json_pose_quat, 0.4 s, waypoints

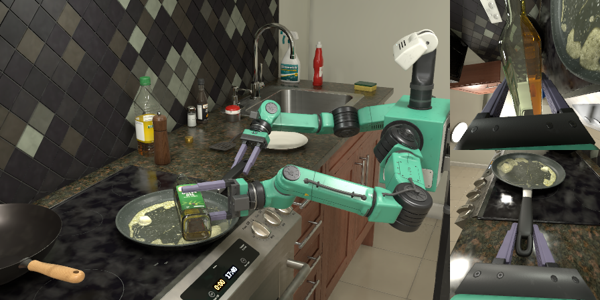R 516 264 37, 4 82 -58, 100 -5 1, 32. L 424 695 129, 72 69 1, -3 4 -100, 62. Camera -196 1610 670, 46 -81 -35, -87 -49 -3
{"right": {"position": [0.516, 0.264, 0.037], "rotation": [0.316, -0.641, -0.614, -0.334], "gripper": 0.032}, "left": {"position": [0.424, 0.695, 0.129], "rotation": [0.660, -0.641, 0.291, -0.262], "gripper": 0.062}}

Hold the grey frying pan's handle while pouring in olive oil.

{"right": {"position": [0.515, 0.264, 0.037], "rotation": [0.317, -0.640, -0.616, -0.333], "gripper": 0.000}, "left": {"position": [0.423, 0.695, 0.132], "rotation": [0.661, -0.640, 0.295, -0.257], "gripper": 0.051}}
